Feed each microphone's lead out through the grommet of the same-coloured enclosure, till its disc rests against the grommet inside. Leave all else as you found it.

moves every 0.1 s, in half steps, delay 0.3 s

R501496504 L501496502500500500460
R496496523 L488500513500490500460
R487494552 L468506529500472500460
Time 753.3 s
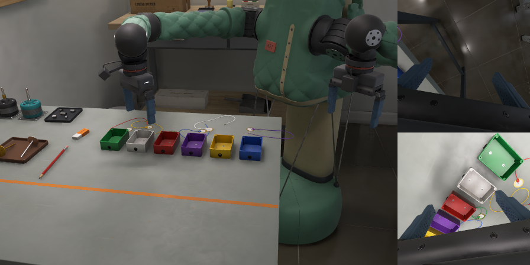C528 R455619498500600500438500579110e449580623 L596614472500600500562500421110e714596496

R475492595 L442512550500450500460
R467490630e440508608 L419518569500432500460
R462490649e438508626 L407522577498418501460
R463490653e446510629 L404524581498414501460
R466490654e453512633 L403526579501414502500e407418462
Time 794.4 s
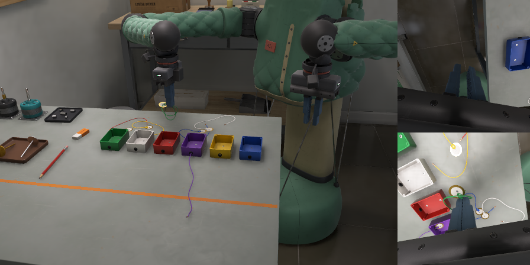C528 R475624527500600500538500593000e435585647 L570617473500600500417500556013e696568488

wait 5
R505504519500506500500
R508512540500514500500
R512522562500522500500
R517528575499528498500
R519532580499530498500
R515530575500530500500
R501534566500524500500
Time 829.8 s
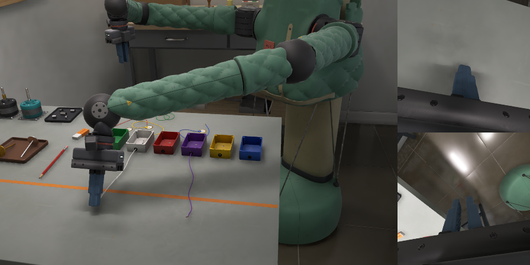C528 R424613617500600499566500575012e429587740 L435643426489585449402500520000e562579492

L502498499
hold
L503498501500500500513
hold
hold
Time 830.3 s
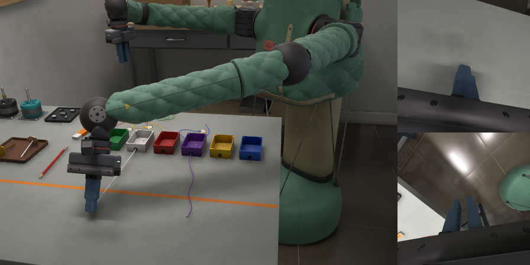C528 R424613617500600499566501575012e429587740 L434643422489585449402500520000e559581494

hold
L504496500
L506480504502490499500
L511458511504472500500
L519438529509448501500
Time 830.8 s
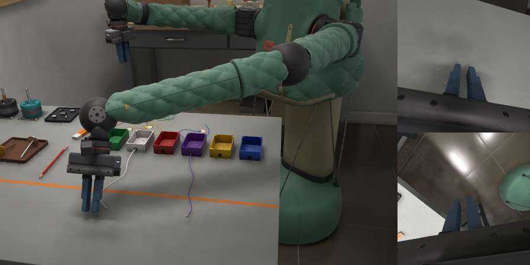C528 R424613617500600499566500575012e429587740 L434643422489585449402500520013e559581494

L533428549511428502500e437484549
L546442572513418501500e453482541
L561464588514412503500e481490518
L569486600515410505500e503498497
L574496607514408508500e523504483
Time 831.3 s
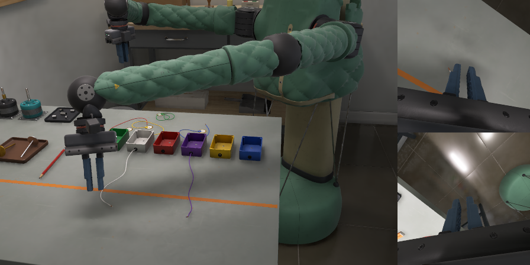C528 R423614617500600499566500575012e429588740 L440629432512589457404499471013e554573499

L575498609512410508500e537508473
L573498609511412511500e550500469
L572498608509412512500e558500466
L572498608507412512500e563504464
L571498606505414513500e571510463
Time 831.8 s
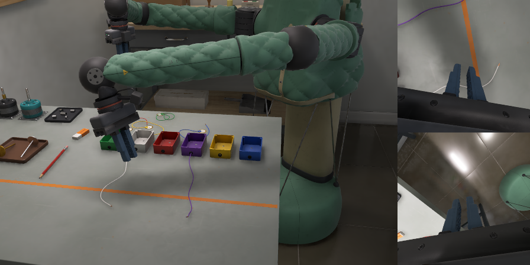C528 R424613617500600499566500575012e429587740 L456628456528594481448498415013e564570493

L569496605503414514500e578510464
L570498606501412515500e577508467
L570498606499414513500e575504472
L569498605498416511500e571500478
L568498603496416512500e568492483
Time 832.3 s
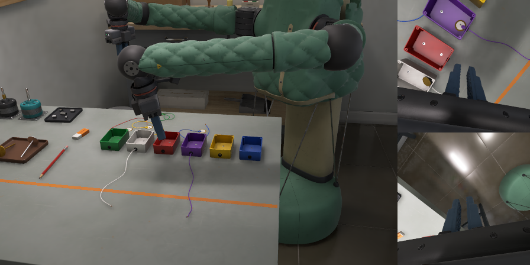C528 R424613617500600499566500575012e429587740 L473628485521598503524498403013e586568482

L567502601493416511500e560488488
L564510598493416509500e547488493
L560522593490418508500
L545536571491428503500
L534546551493438503500
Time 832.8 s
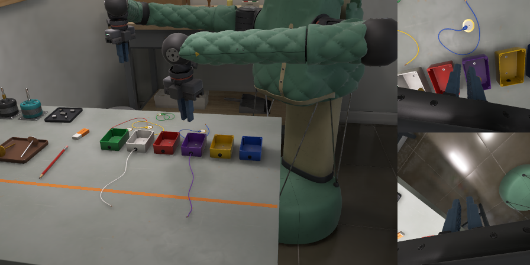C528 R424613617500600499566501575012e429587740 L490628512505600507585499448013e608564476

L523544532496456501500e489508500
L515530518498472501500e488502502
L509514507498486501500e488502502
L504502505e489508500
L503498501500500500500
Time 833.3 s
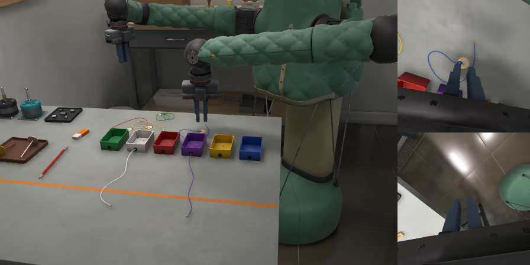C528 R424613617500600499566500575012e429587740 L499638526500600501600500500013e614563476

hold
hold
L503498501500498500500
L512502508500486500500
L519510516500476500500
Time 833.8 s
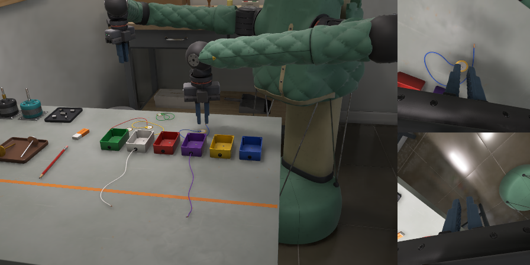C528 R424613617500600499566500575012e429587740 L500640527500600500600500504013e613562476

L522518519500470500500
L520522518500472500500
L515524512500482500500
L508520505
L503510501
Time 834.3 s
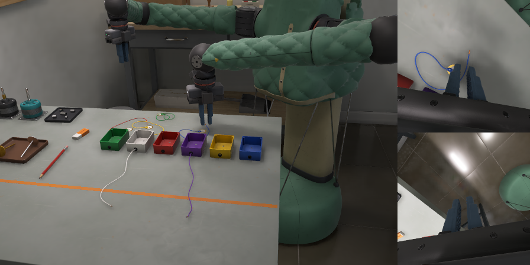C528 R424613617500600499566501575012e429587740 L503644531500600500597500523013e614563476

hold
hold
hold
L502500499501500502487
hold
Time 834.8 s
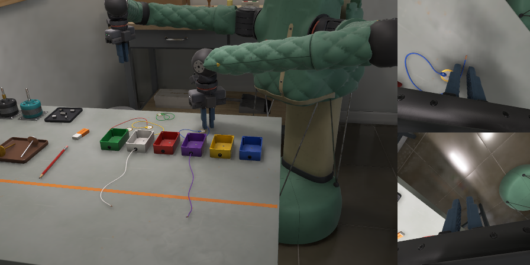C528 R424613617500600499566501575012e429587740 L504646531500600500596500526013e614565475

hold
hold
L503488501
L503470501e495488504
L502460499499500498500e495484504
L504462499e495486504
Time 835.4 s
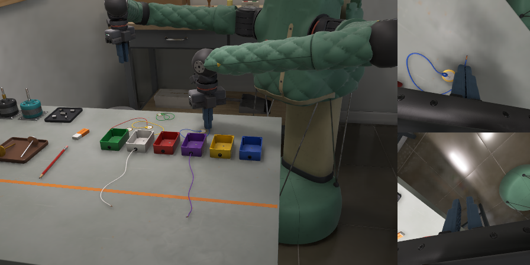C528 R424613617500600499566500575012e429587740 L504647531500600500596500526000e614565475

L503476501
L502488499
hold
hold
hold
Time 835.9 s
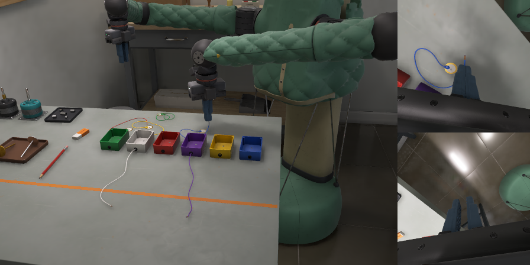C528 R424613617500600499566501575012e429587740 L504639531500600500596500526000e615561476

L506490498500516500500
L510484492500536500500
L513476489500556500500
L516472486500570500500e516506496
L517468483500578500500e519506495
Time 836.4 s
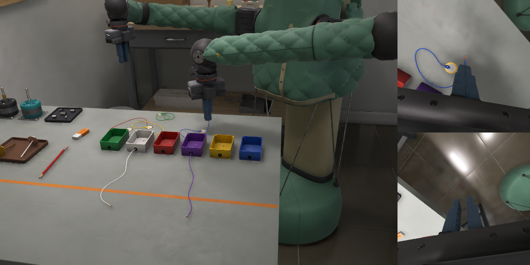C528 R424613617500600499566500575012e429587740 L504639531501600500597499522000e615561476

L519468482500580500500e519508495
L521474482500580500500e519510495
L524480478500582500500e524512495
L526486478500584500500e526516495
L527492475500582500500e526518495
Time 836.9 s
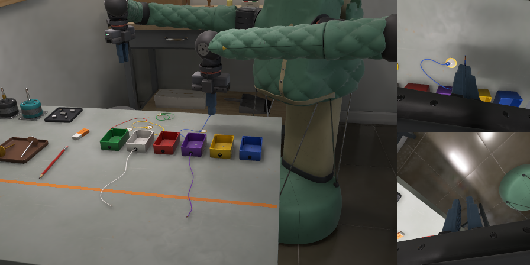C528 R424613617500600499566501575012e429587740 L508631527500600499589500454000e623562475

L526496473500582500500
L528498472500580500500
L530498472500582500500
L529496474500580500500e526516497
L529498474499582498500e526512497
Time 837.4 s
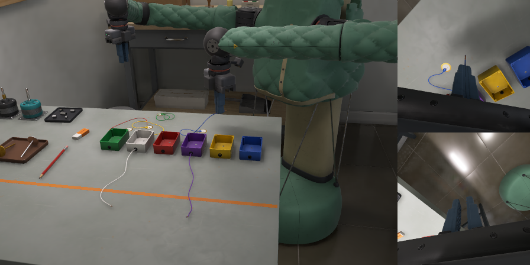C528 R424613617500600499566501575012e429587740 L514629521500600500541500409000e631565474

L528498472499582498500e526516497
L529498474500582500500e525522497
L528498472500584500500e529518498
L529498474500582500500e525514499
L529500474500580500500e525518499
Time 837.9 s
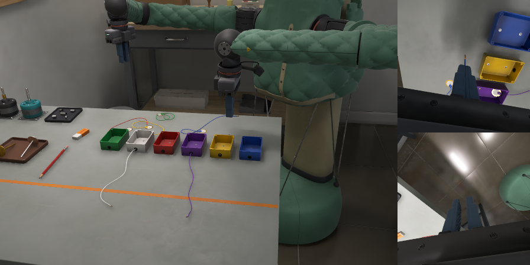C528 R424613617500600499566501575012e429587740 L522629513500600500460500408000e643571473

L527504475498582501500e525518499
L527506475498580501500e523516500
L527506475499580498500
L528508472499582498500
L526510471500582500500
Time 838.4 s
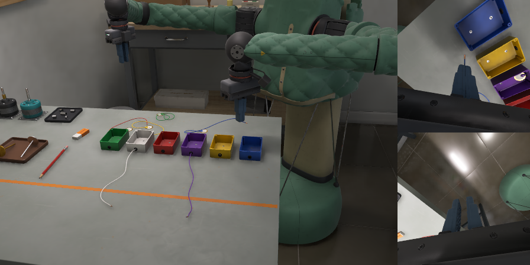C528 R424613617500600499566500575012e429588740 L528630507500600500411500454000e650574473

L522512468500574500500e520514501
L513520455500554500500
L501530446500532500500
L496540455500514500500
L496540472
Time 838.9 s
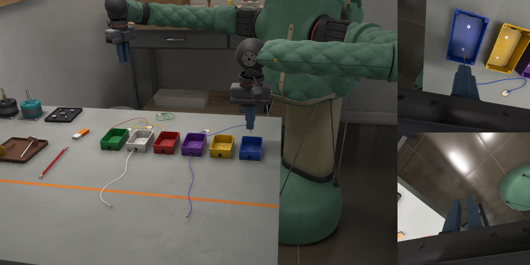C528 R424613617500600499566500575012e429587740 L535633499500600500403500525000e659579473

L497532482498502501500
L497518486
L499508492
hold
hold
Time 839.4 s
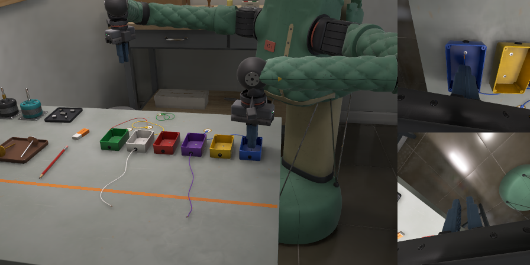C528 R424613616500600500566500575012e429587740 L534643489500600500408500539000e660583473

hold
hold
hold
L499496503
hold
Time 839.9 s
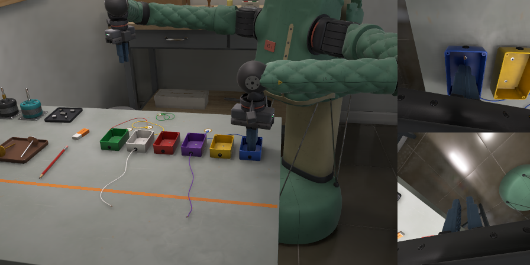C528 R424613617500600499566500575012e429587740 L534644487500600500408500540000e660583473

L499496503
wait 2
L501496497500506500500
L502498493500512500500
L502498493500510500500
L502498495
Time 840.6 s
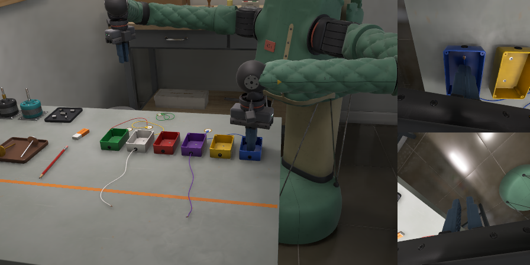C528 R424613617500600499566500575012e429587740 L534644488500600500408500539000e659583473

L500496496
L500496494
hold
hold
hold
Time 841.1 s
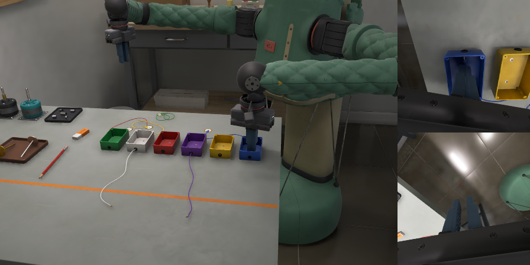C528 R424613617500600499566500575012e429587740 L534644486500600500411500545000e660584473

hold
L499498498
L497498493
L498496490e487492499
L498496490e489496498
L498496490e489498498
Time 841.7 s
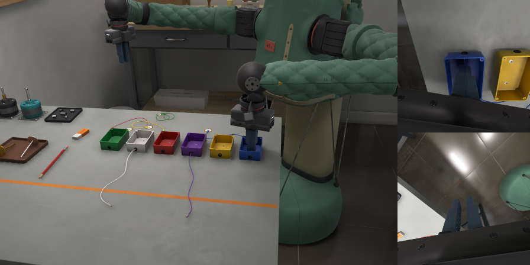C528 R424613617500600499566500575012e429587740 L533644484500600500411500545000e659584473

L499498492e484502497
L500496496
hold
hold
hold
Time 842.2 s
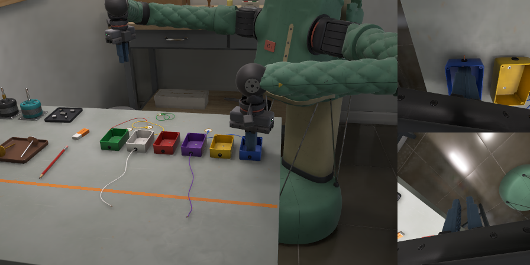C528 R424613617500600499566500575012e429587740 L533644482500600500411500545000e659583473

L501498502500500500513
hold
hold
hold
L501490502500496500500
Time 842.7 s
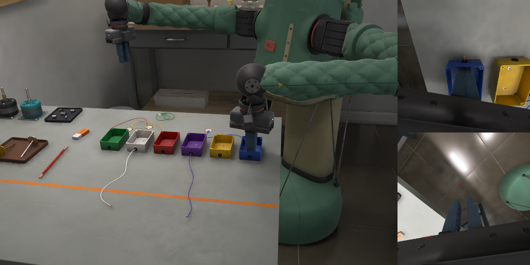C528 R424613617500600499566500575012e429587740 L533644481500600500411500545000e659583473

L501480502500492500500
L499472503500484500500
L498466501500478500500
L497468493500474500500
L494480479500472500500
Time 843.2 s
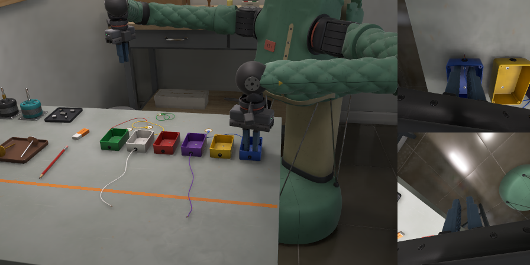C528 R424613617500600499566500575012e429587740 L533642481500600500409500541013e659582473

L493492470500476500500
L493502469
L495512476
L498524490e484504497
L500532500e490508497
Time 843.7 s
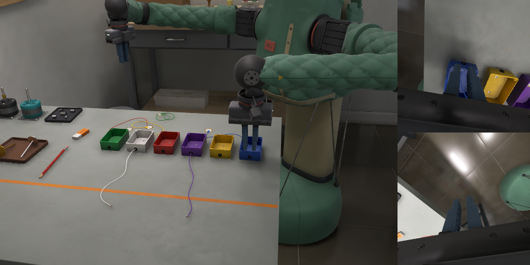C528 R424613617500600499566500575012e429587740 L531638476500600500402500520013e658581473

L501532504e490508497
L501522502
L501510502
hold
hold
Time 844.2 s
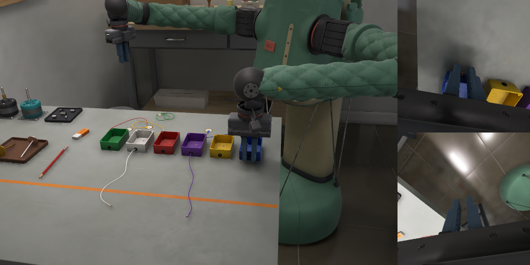C528 R424613617500600499566500575012e429587740 L531645474500600500402500520013e657583473

hold
L503496501500500500487
hold
hold
hold
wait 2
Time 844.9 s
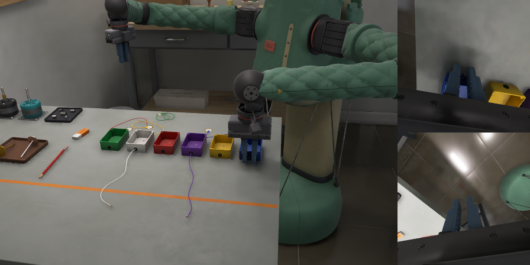C528 R424613617500600499566500575012e429587740 L531646474500600500402500521001e657583473

L497496491
L493492470
L488490445
L483486421
L480486407
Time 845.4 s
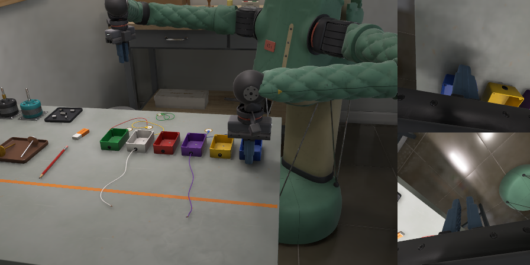C528 R424613617500600499566500575012e429587740 L530645471500600500402500521000e656583473

L478490401e456494495
L479496403
L480500407
L484504418
L486504435
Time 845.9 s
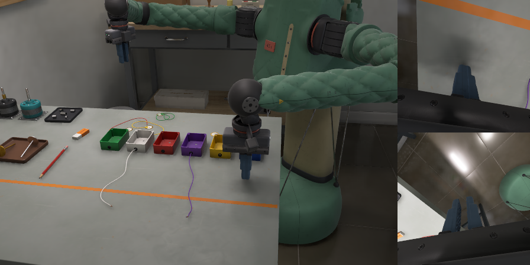C528 R424613616500600500566500575012e429587740 L525644447500600501402500521000e649582472

L490502450
L492498467
L493494470e468496499
L494494466
L490494455
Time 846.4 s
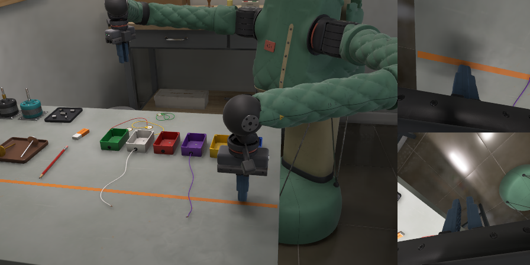C528 R424613616500600500566500575012e429587740 L522645431500600501402500521000e643584471

L487498443498500501500
L487496437
L488496438
L489496448
L493496458
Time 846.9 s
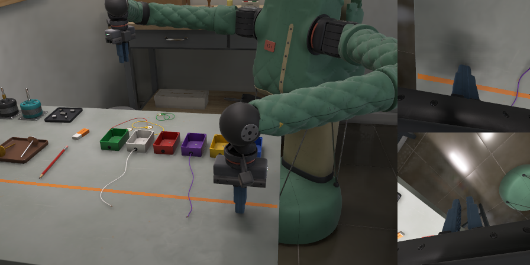C528 R424613617500600500566500575012e429587740 L519645419500600500402500521000e636583471

L494494468
L495494474e458502503
L496496484e465502503
L498496494e471502502
hold
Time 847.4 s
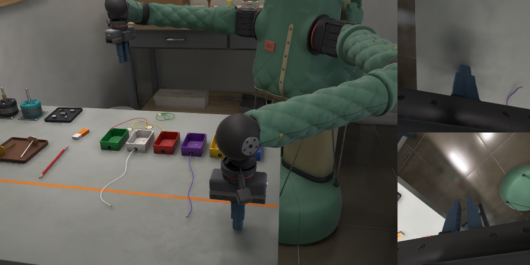C528 R424613616500600500566500575012e429587740 L517645407500600500402500521000e627584471

hold
hold
L503496501500500500513
hold
hold
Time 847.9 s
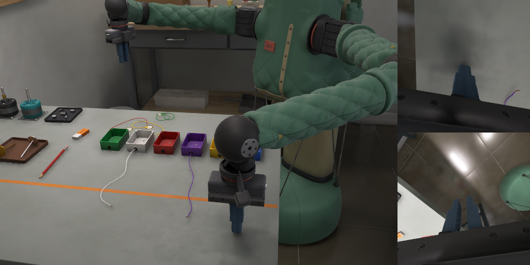C528 R424613617500600499566500575012e429587740 L516645405500600500402500521000e625583471

hold
L498482507500502500500
L494458513500508500500
L486434531500518500500
L477418558500528500500
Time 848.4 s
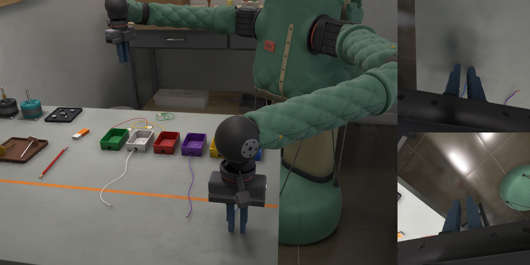C528 R424613616500600500566500575012e429587740 L516645405500600500402500521013e625583471

L466426585500532500500e485472506
L456454604500532500500e481480505
L450482617500532500500e474490503
L447496620500530500500e469500503
L447498620500530500500e463502503
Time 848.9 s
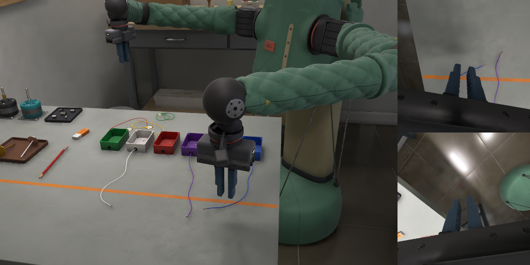C528 R424613617500600499566500575012e429587740 L510629419500600500409500541013e626578472

L448496620502530499500e455502504
L448496620502528499500e451502506
L450498619500528500500e447500507
L450498617500530500500e443500508
L448496620503530501500e438496510
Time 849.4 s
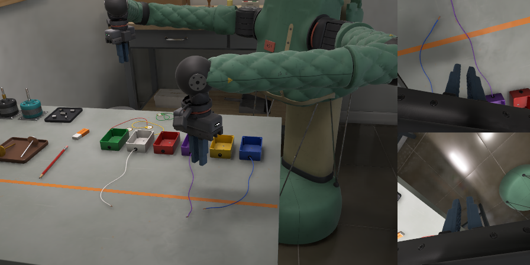C528 R424613617500600500566500575012e429587740 L496628450500600500424500564013e622575472

L447496620503530501500e432498512
L449498621500530500500e425500515
L448498620500528500500e425502517
L450496617500528500500e424500520
L448502620503530501500e415506523
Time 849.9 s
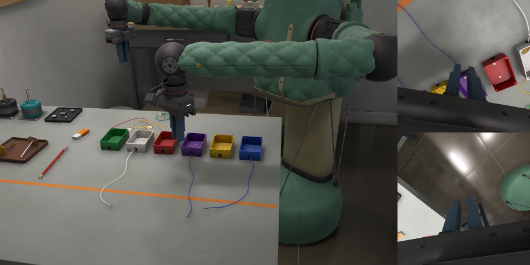C528 R424613617500600499566500575012e429587740 L481628481500600500444500583013e610573474

L451510614503530501500e415510525
L459526601500528500500e424516524
L471542577500526500500e437526519
L481548552501520502500e454530513
L489540528501514502500
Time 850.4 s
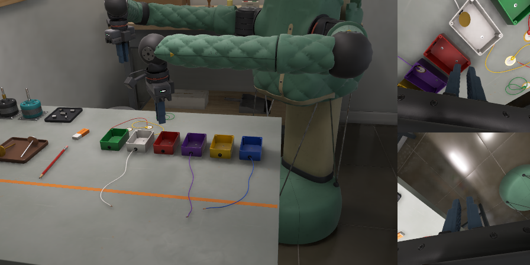C528 R424613617500600499566500575012e429587740 L467630512500600500468500595013e592572479

L496524512
L500508506
hold
hold
hold
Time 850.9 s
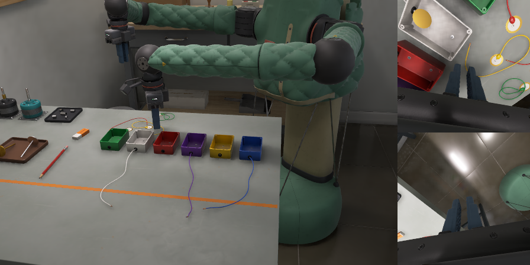C528 R424613617500600499566500575012e429587740 L463640522500600500481500598013e583576482

hold
L504498499500502500500
L505498496
hold
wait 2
L488512502
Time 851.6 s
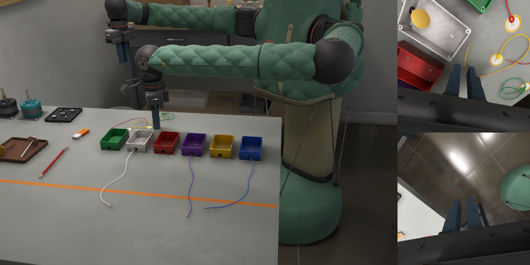C528 R424613617500600499566500575012e429587740 L463640522500600500481500598013e583577482

L475526503
L478532504
L492526501
L502514499
hold
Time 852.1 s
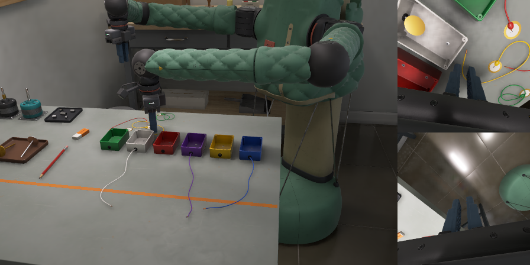C528 R424613617500600499566501575012e429587740 L459644522500600500481500598013e580578483

hold
hold
hold
hold
L501498502500500500487
hold
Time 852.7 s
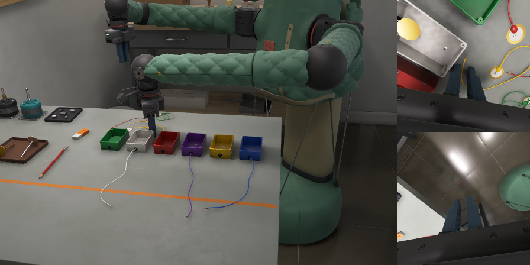C528 R424613617500600499566501575012e429587740 L459647522500600500481500598013e579580483

hold
hold
L504488499e493496505
L505470496
L503458497
L504462499
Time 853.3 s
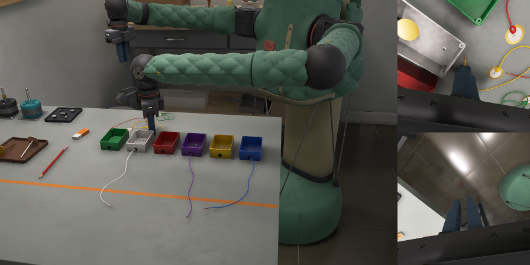C528 R424613617500600499566500575012e429587740 L459647522500600500481500598000e579580483

L504474500
hold
hold
L502498499
hold
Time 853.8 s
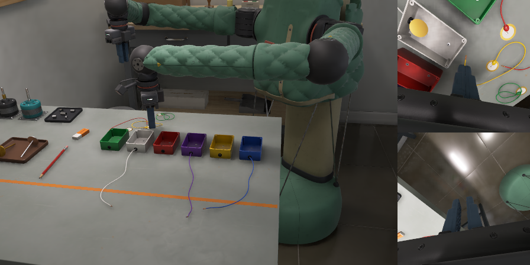C528 R424613617500600499566501575012e429588740 L459639522500600500481500598000e580577483

hold
hold
L501496502
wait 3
L518480497500490500500
L537464497500478500500
